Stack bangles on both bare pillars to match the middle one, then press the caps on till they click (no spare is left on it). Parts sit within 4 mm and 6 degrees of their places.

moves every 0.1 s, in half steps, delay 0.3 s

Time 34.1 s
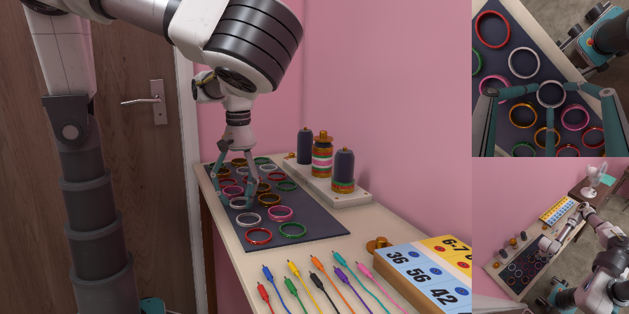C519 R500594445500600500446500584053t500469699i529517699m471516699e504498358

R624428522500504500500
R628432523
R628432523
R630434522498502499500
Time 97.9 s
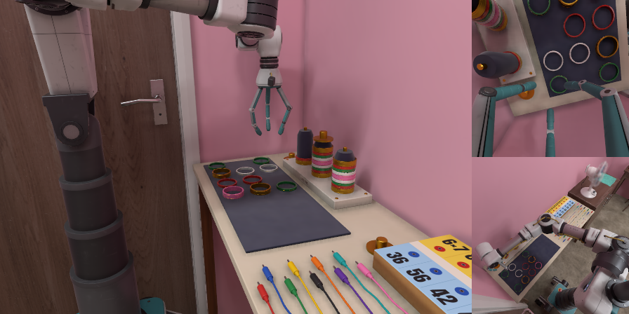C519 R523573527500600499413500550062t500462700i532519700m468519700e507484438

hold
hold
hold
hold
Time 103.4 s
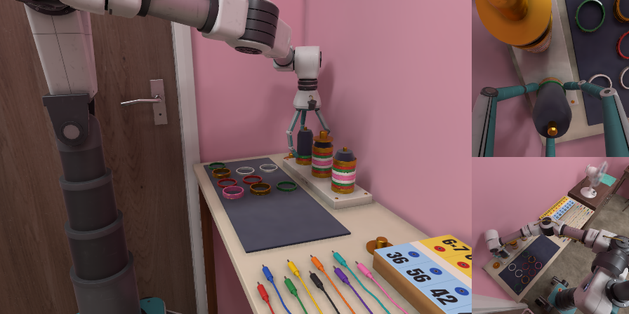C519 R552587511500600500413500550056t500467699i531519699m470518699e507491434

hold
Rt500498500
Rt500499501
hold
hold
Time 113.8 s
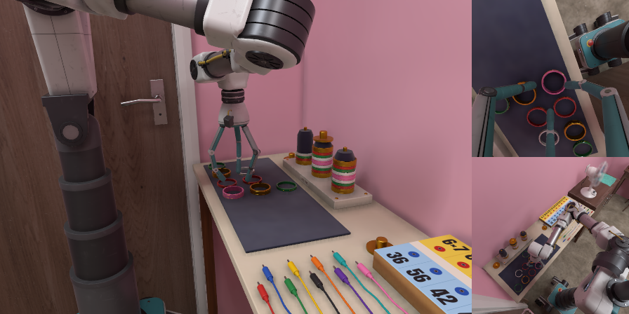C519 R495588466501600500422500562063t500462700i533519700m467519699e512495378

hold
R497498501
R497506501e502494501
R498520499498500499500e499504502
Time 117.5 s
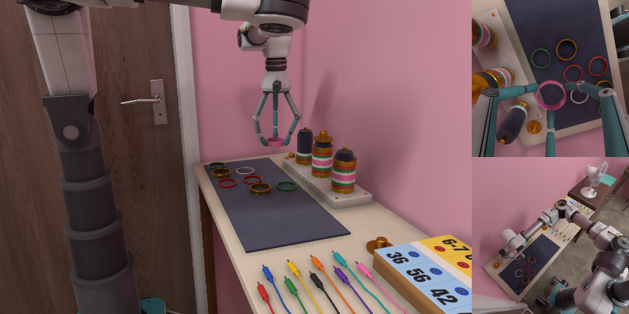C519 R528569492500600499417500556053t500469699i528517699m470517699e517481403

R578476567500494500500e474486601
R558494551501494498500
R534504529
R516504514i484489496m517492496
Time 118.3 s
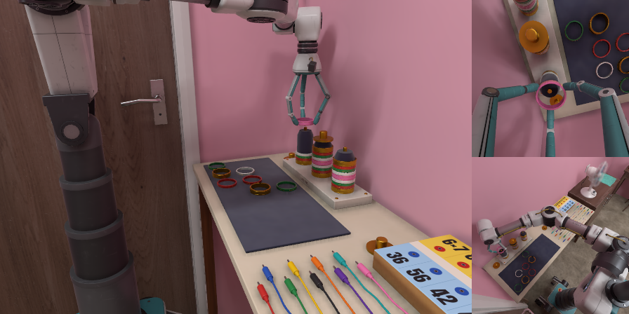C519 R552560511500600500414500551053t500469699i529517699m471517699e512477429

R497508501
R498526499i483490495m516490496
R498544499
R498558499
R498568499
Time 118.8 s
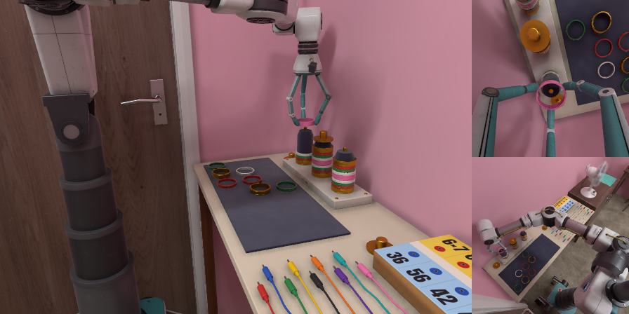C519 R552561512501600500414501551053t500469699i529516699m471518699e512477429

R498580499500498500500
R496582501
R497572501
R497552501500500500500t500506499i491495498m508495498
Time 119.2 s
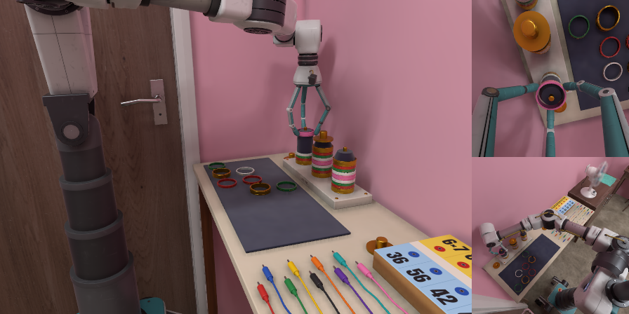C519 R552571511500600500414500551053t500469699i529516699m471517699e510482430

R496530501t500501500i500500501m500500501
Rt500499500i501500500m499501500
Rt500498500i501500500m499501500
Rt500498500i501500499m499501499
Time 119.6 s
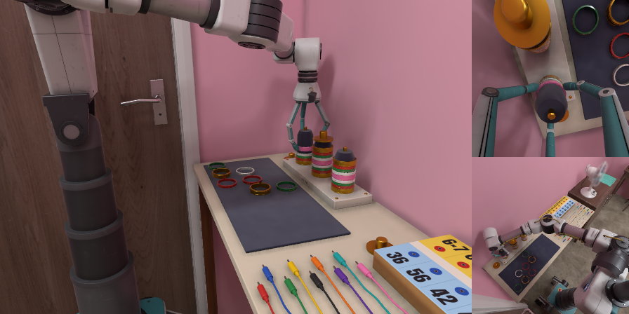C519 R552582511500600500413500550054t500468699i529517699m470517699e508489432

Rt500497500i502501500m498501500
Rt500497500i503502500m497501500
Rt500496500m498501500
hold
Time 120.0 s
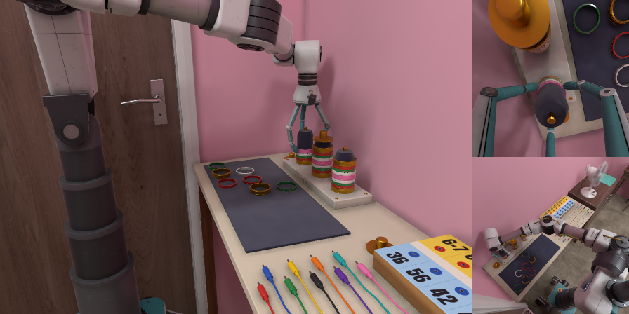C519 R552583511500600500414500550058t500466699i531518699m468519699e508490433

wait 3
R497470501e504480499
R497442501e511464493
R496404501500498500500e518444485
R488386498500496500500t500501500i499500500m501499500
R455398496500492500500t500504500i495497499m505497499
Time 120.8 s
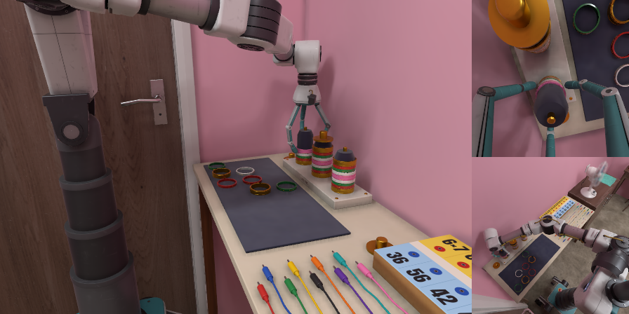C519 R552582511500600500414500550065t500462699i533519699m466520699e508489433

R420430492498492499500t500501500i499499500m501499500
R390478488498492499500
R378516485498492499500e513506454
R371544485499492502500i501501500
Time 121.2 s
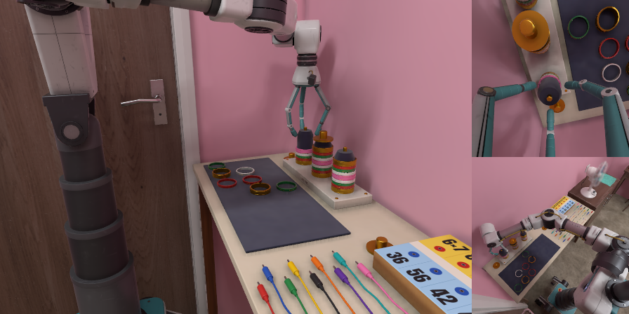C519 R550567511500600500413500549061t500463699i532519699m468519699e511480428

R371556485499492502500
R371562485499492502500
R373566486499492502500
R381576487499492502500
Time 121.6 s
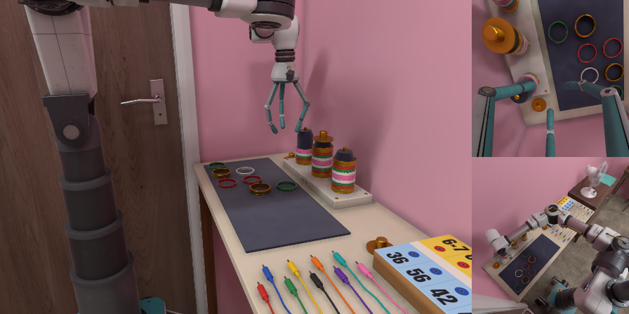C519 R533566509501600500411501545062t500463699i532518699m468519699e514480420

R396586488499492502500e489552496
R424586494500492500500e487548500
R450576497500492500500e488540504
R475550499500494500500
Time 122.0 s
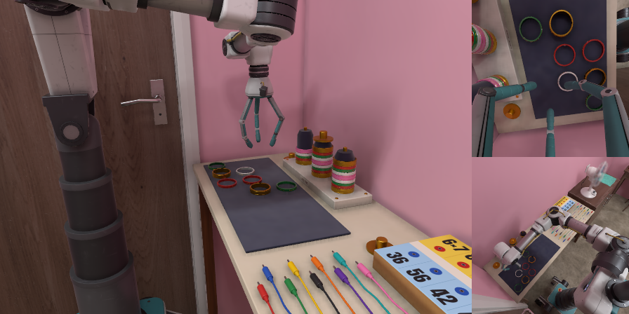C519 R513577507501600499409501541062t500463699i532519699m468519699e514486417

hold
hold
hold
hold
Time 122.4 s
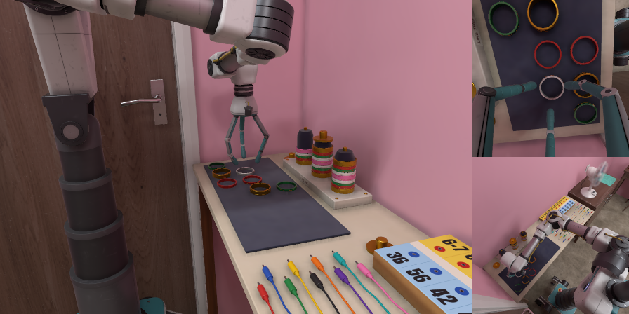C519 R503590506500600499407501537062t500463699i532519699m468519699e511494418

R497514501
R497528501
R496538501
R497536501
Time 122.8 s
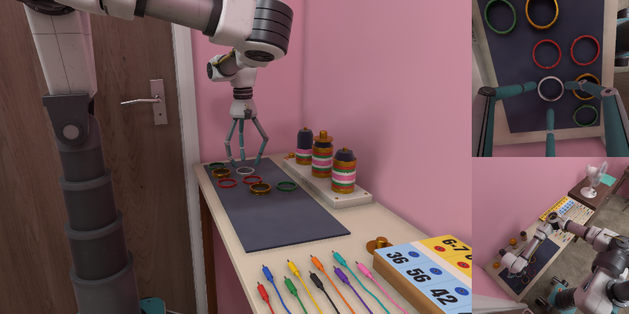C519 R503591506500600499407501536062t500463699i532519699m468519699e511494418

R497524501
hold
R498504499
Rt500502500i498499500m502499500
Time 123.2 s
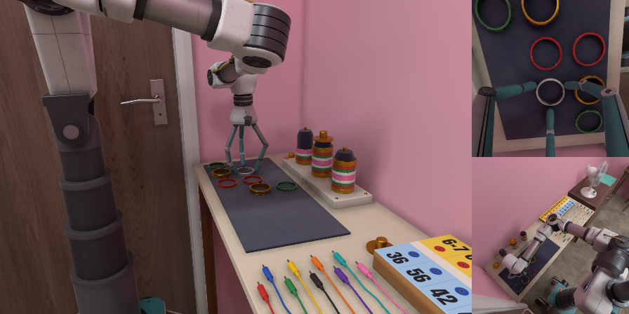C519 R503596506500600499407500536062t500463699i532519699m468519699e510497418

Rt500504500i496497500m504498500
R497502501500500500500
Rt500504500
Rt500504500i496498500m504498500
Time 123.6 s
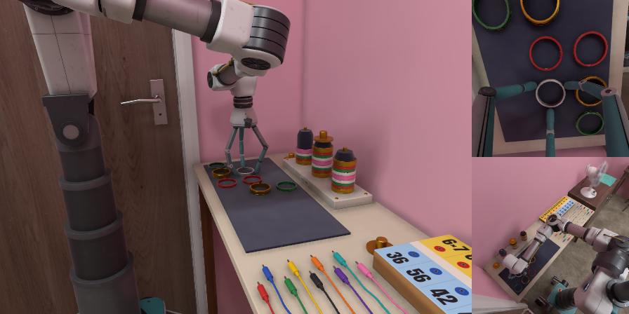C519 R503597505500600500407500536061t500464699i532519699m468518699e510498418

Rt500499500
Ri499500500
Rt500504499i494497499m505497499
Rt500511499i488494498m511494498
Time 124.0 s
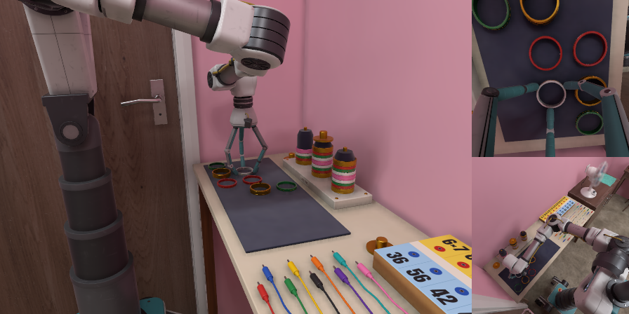C519 R503597506500600500407500536056t500468699i531518699m469517699e510498418

Rt500514497i483491496m516491496
Ri483490496m516491496
Rt500511497i483490496
Rt500510498i484491496
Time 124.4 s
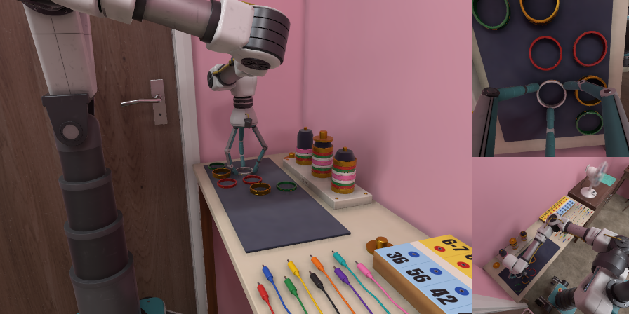C519 R503597506500600500407500536054t500469699i531517699m471517699e510498418

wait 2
R500474500500502500500
R506444502500504500500
R522408504500506500500
R540390506500508500500
R567388509500508500500
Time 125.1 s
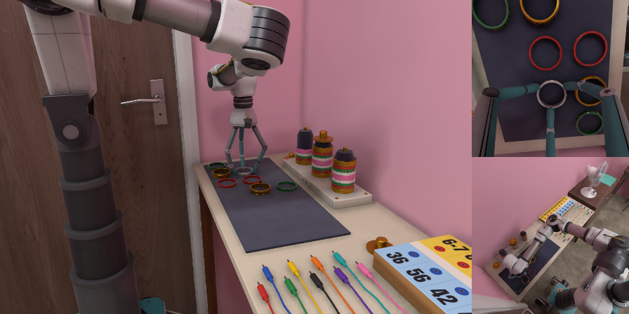C519 R503597505500600500407500536053t500470699i530518699m471517699e510498418

R587396512498508499500e514436503
R603410514498508499500e509442510
R613420518498508499500e504450518
R619428518500508500500e501458526
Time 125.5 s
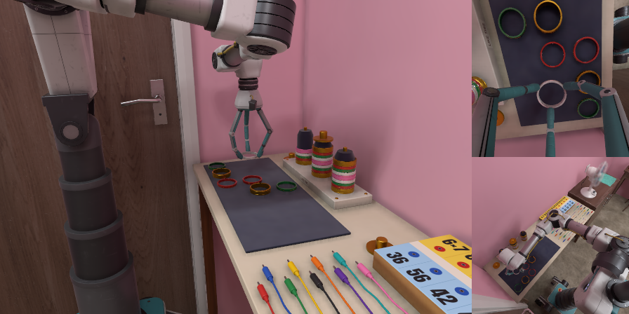C519 R510580506500600500409500541053t500470699i530518699m471517699e513487416

R624432517500508500500e497462533
R625436518501508498500e493466542
R622444517501508498500
R603464514501508498500
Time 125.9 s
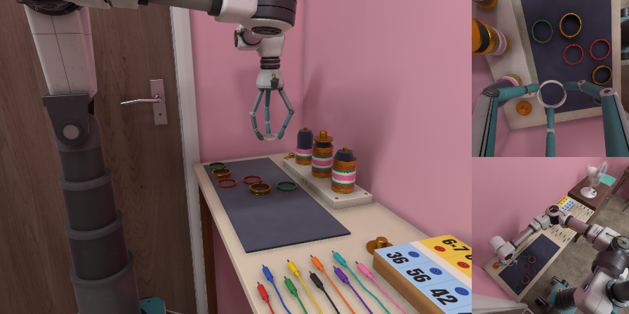C519 R526569508500600499410500544053t500470699i530518699m471517699e514481419

R577488511501508498500i483491496m516492496
R547500506
hold
hold
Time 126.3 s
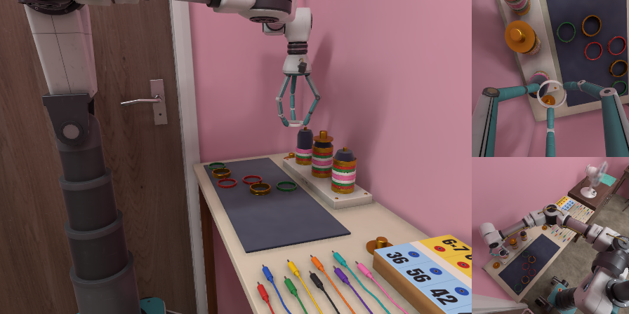C519 R546560511500600500412500548053t500470699i530518699m471517699e513476426

hold
hold
R498522499
R501544498
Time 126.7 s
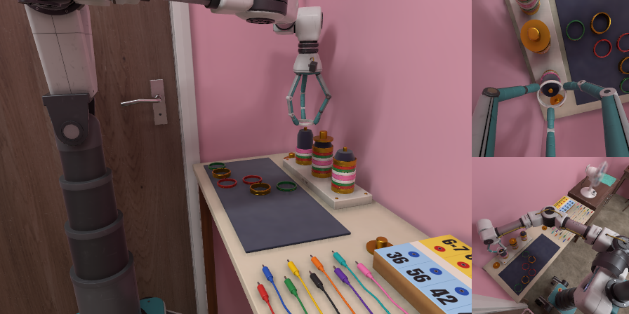C519 R552560512500600500413500550053t500470699i530518699m471517699e511477429

R501570498
R500580500
R497582501e486542521
R497574501t500508498i487493497m512494497
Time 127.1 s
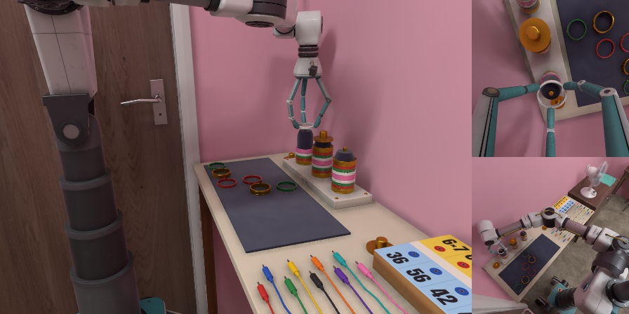C519 R552564511500600500413500550053t500470699i530518699m471517699e511479429

R496550501t500503499i496498499m504498499
R497526501500500500500t500499500i501500500m499500500
Rt500499500i501501500m499501500
Rt500498500i501501500m499501500
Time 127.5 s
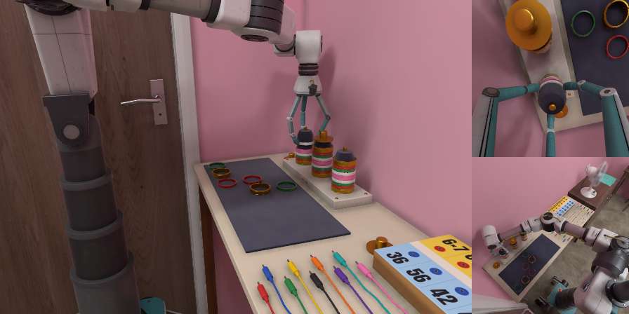C519 R552577511500600500413500550053t500470699i530518699m471517699e509485432

Rt500498500i502501500m498501500
Rt500496500i503502500m497502500
Rt500495500i502501500m498501500
Rm498500500
Rt500497501
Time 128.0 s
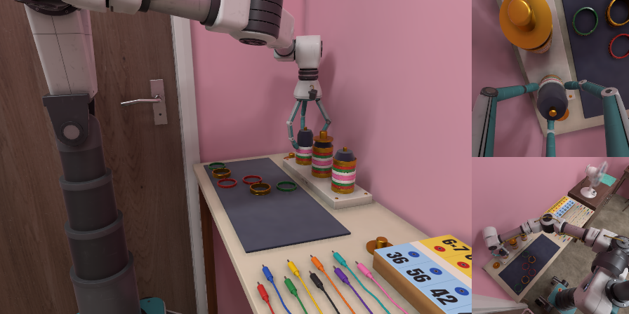C519 R553579511500600500413500550058t500467699i532519699m469519699e509487432

Rm499500501
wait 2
R497472501
R496442499t500502500i498499501m501499500
R494406494500498500500t500504499i496497500m505497499
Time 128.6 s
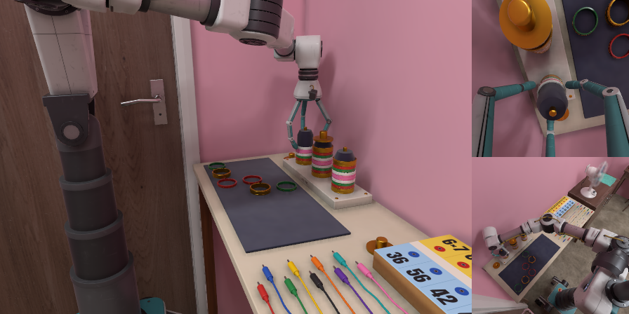C519 R552579511500600500413500550066t500461700i534520699m466520700e509487432

R486390480500496500500t500501500i499499500m501499500
R470404453500494500500e532446422
R455434420500492500500e537456388
R441470393500492500500
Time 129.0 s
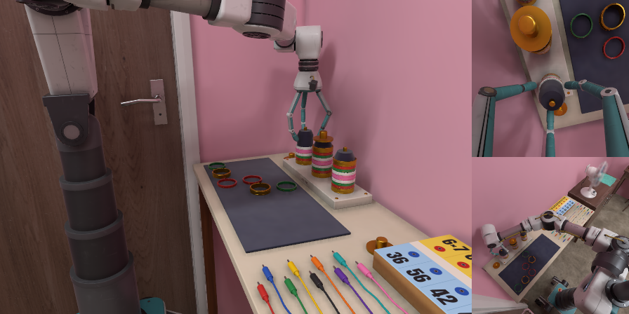C519 R552568510500600500413500549060t500464699i532518699m469518699e511481428

R434500382499492502500
R432522382499492502500
R435538387497492501500
R441562400497492501500
